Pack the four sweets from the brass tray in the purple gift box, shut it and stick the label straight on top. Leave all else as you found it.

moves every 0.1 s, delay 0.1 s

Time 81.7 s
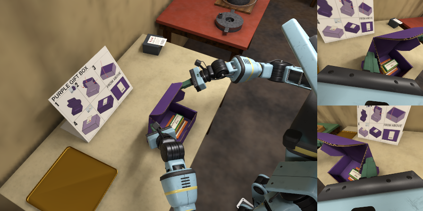C553 R526727448413547483481500598000e650712465 L496727395467547582593500538000e537718279

R501503492501482497500 L507503503498519499500
R502504492501482497500 L508504502498518499500
R507507491501486497500 L512506498497514499500
R513511490502490496500 L516510494496509500500
R517515489502493496500 L519514492496506500500
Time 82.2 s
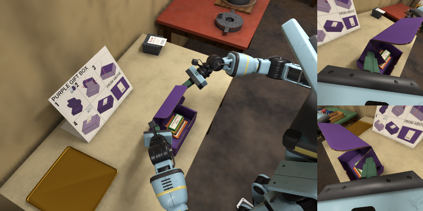C553 R528729444424551460453500588000e647708466 L500728395492551586600500509000e533710277

R518517489501495497500 L519517491497505499500
R517520490501496497500 L518520491497505499500
R516522491501496497500 L517522492497505500500
R514525492501497498500 L515524493497503500500
R512526493502499498500 L513526494497501500500
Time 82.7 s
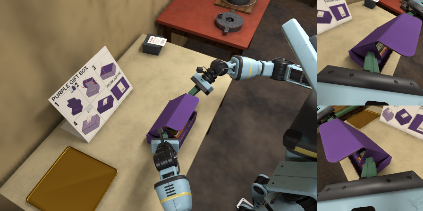C553 R538738439431556454445500584000e652711467 L510738390500555583600500500000e536711272

R510526494 L511527495
R507524495 L508525496
R505521497 L505521497
R503515500 L502515497
R506506509 L495506491
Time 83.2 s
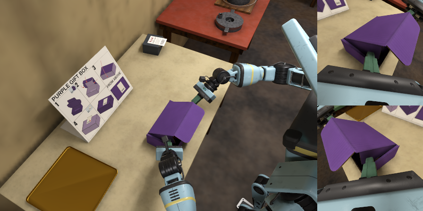C553 R542751437432557455445500583000e657716465 L514750387501557582600500499000e539714270

R509496517500501499500 L487497485499501500500
R509478515500505499500 L477486494498505500500
R506460508501509498500 L468476509497509500500
R503452503501511497500 L466471519497512500500
R501451500501511497500 L467470521497512501500
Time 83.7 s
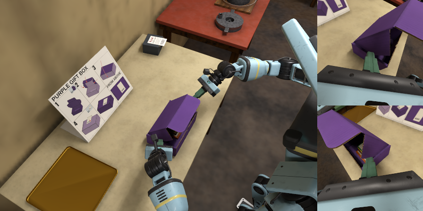C553 R546739443429559462453500588000e662712470 L503744386508560580599500490000e536712273

R501450496501511497500 L474476517497510501500
R499450492501511497500 L482483512498507500500
R494456482501511498500 L489490507499504500500
R489464471501509498500 L494495504499502501500
R484478462500506498500 L497499501
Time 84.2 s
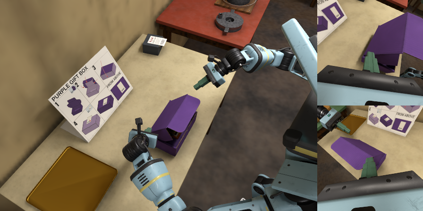C553 R544714437426563478472500596000e657700474 L492733394520562576597500475000e529708291

R481489456500503499500
R480498454
R480500456500501500500
R484501465
R490502475
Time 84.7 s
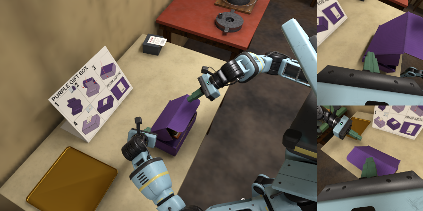C553 R534709413426564482477500597000e638698465 L492733394519563575597500475000e529707292

R494501486
R497500492
R499500496
hold
R500501500
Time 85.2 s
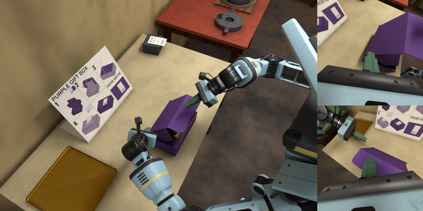C553 R532710407426564482477500597000e633699460 L492733394519563575597500475000e529707292

hold
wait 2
R503507493 L508501512
R507514485500501500500e500507497 L517502524
R509520480 L523502532
R510521479500501500500 L524503531
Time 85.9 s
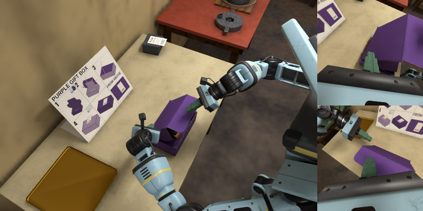C553 R534714403425564483477500597000e633701459 L496734400519563575597500475000e529708295

R509523484500501500500 L525508519
R507521491 L522512504
R508526494 L517512496
R509529494 L511509496
R506527497 L505505498
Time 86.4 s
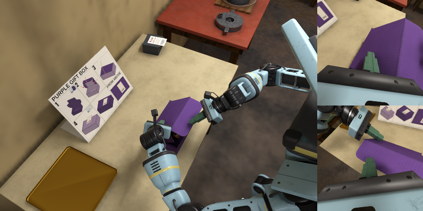C553 R539727397425564483478500598000e635709457 L507738406519563576597501475000e530712297

R500522501 L502503499
R497518503
R496516503e502503499 L501501500
R495514504
R494512504
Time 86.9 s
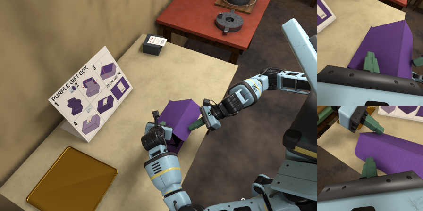C553 R538738397425564483478500598000e638715455 L508739406519563575597500475000e531712295

R493512505
R492511505 L500500500
R490510506
R489509507 L501501500
R489507507
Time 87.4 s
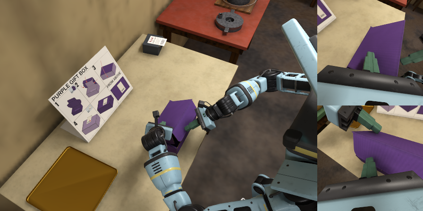C553 R534743399425564483478500598000e638716454 L508740406519563575597500475000e531712295

R489505507 L501501500
L501501500
R497501503
hold
hold
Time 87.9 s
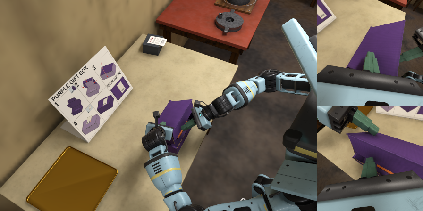C553 R531745401425564483478500597000e636716453 L509740406519563575597501475000e531713295

R502504501 L504504498
R504508499 L507507496500499499500
R505509498 L508510495
R505506498 L508512495
R504505498 L507514496
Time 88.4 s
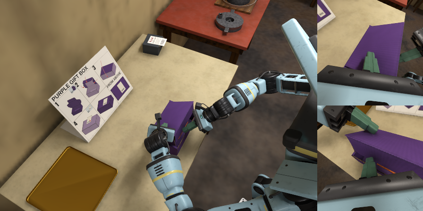C553 R533749400426565483478500598000e638718453 L511742405518562576597501476000e532714293

R504504498 L507514496
R502501498 L505511496
hold
R498497500
hold
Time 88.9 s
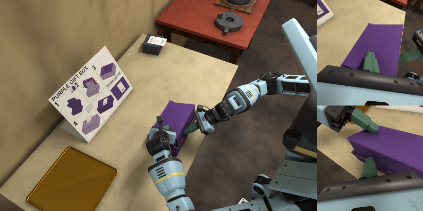C553 R535751399426565483478500598000e639720452 L512744404518562577597501477000e533715291

R500495501 L503507498
R509488503 L505510497498500500500
R519480506e512492516 L507514495498499500500
R528481510 L506515496
R534485513 L504514497
R534488514 L503513498
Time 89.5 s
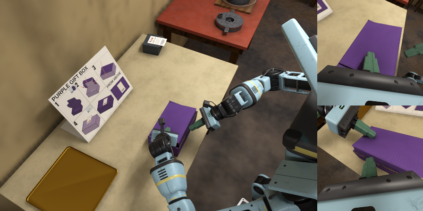C553 R542745402425564483478500598000e644717458 L514748403517562576597501478000e534717290

R530490513 L502512498
R518494507 L501509499
R506498502 L501506500
L500504500
hold
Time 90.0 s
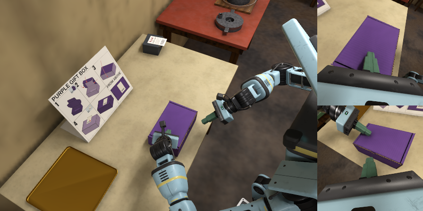C553 R555740407425564483478500598000e655716465 L515752403517562576597501477000e535718290

hold
hold
L500487499
L499472499
L499464500
L500470500
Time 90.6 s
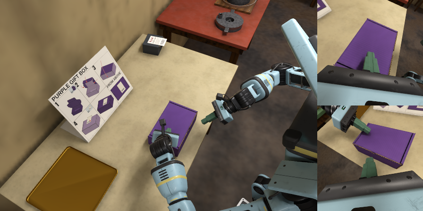C553 R554740407425564483478500598000e655716465 L515747402517563576597501477000e533716289

L500481500
hold
hold
hold
B501499501
B502496505
